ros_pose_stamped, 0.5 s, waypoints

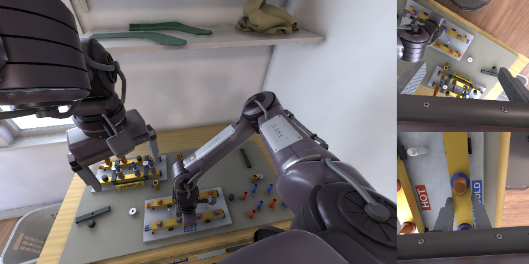R 355 -165 61, 0 0 -100, -91 41 0, 24. L 373 -44 477, 0 0 -100, 0 100 0, 110. Base. Camera 125 -50 764, 61 -43 -67, -57 -82 0
right_pose: {position: {x: 0.3549, y: -0.1652, z: 0.0609}, orientation: {x: 0.545, y: -0.839, z: 0.000, w: 0.000}}
right_gripper: {position: 0.0244}
left_pose: {position: {x: 0.3732, y: -0.0438, z: 0.4774}, orientation: {x: 0.000, y: -1.000, z: -0.001, w: 0.001}}
left_gripper: {position: 0.1100}
base: {forward: 0.0000, left: 0.0000, turn_left: 0.000}

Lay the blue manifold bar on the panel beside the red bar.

right_pose: {position: {x: 0.3550, y: -0.1657, z: 0.0481}, orientation: {x: 0.542, y: -0.840, z: 0.000, w: -0.002}}
right_gripper: {position: 0.0005}
left_pose: {position: {x: 0.3728, y: -0.0443, z: 0.4774}, orientation: {x: 0.000, y: -1.000, z: 0.000, w: 0.001}}
base: {forward: -0.0003, left: 0.0006, turn_left: 0.000}
